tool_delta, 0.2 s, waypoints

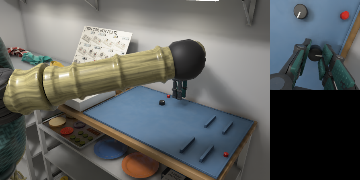R 229 514 1094, 1 100 0, 66 -1 75, 26. Base. Camera 1444, 0 41 91, 100 0 0

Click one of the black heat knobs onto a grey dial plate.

R548473493501501502474 B500500500
